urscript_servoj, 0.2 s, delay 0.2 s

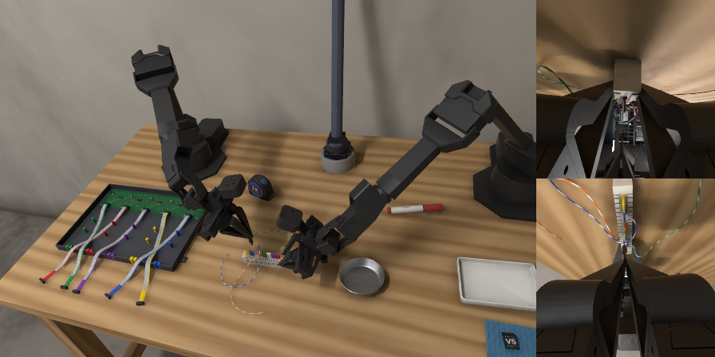R joints 32 17 100 44 51 -86, 403 -123 102, -2 62 -78, -100 -4 -1, 1. L joints 48 41 82 65 32 -89, 399 -53 22, 4 -76 -64, 100 5 0, 19. Camera 956 229 795, -69 -34 -64, -31 94 -16
servoj([0.5647, 0.2950, 1.7472, 0.7708, 0.8835, -1.4928]) # right
rq_move(252) # right
servoj([0.8384, 0.7148, 1.4255, 1.1371, 0.5580, -1.5500]) # left
rq_move(180) # left

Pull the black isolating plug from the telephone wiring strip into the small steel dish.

servoj([0.5648, 0.2927, 1.7408, 0.7649, 0.8889, -1.4764]) # right
rq_move(255) # right
servoj([0.8377, 0.7148, 1.4266, 1.1353, 0.5589, -1.5493]) # left
rq_move(119) # left
